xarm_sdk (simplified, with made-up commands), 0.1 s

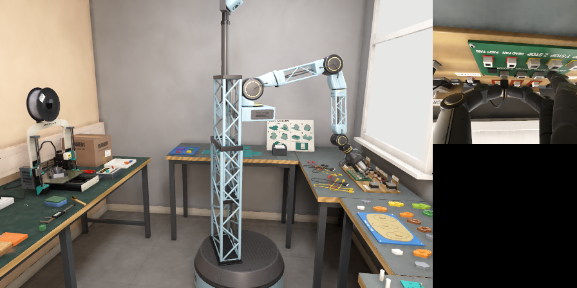R 780 -179 59, 66 -15 -74, 27 96 4, 9, tips 0 -18 159, 30 94 177, 0 14 161, -30 95 176. Base. Camera -506 -1774 635, 19 96 -21, 98 -19 0
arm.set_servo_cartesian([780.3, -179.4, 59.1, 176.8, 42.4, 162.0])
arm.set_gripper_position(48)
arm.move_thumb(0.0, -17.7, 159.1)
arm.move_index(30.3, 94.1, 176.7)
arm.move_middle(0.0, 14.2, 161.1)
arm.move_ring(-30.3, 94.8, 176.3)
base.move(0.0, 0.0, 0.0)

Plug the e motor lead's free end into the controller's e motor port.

arm.set_servo_cartesian([781.0, -179.5, 63.2, 176.7, 42.4, 162.0])
arm.set_gripper_position(0)
arm.move_thumb(0.0, -1.2, 148.1)
arm.move_index(30.3, 92.7, 177.1)
arm.move_middle(0.0, -11.7, 143.1)
arm.move_ring(-30.3, 92.3, 176.8)
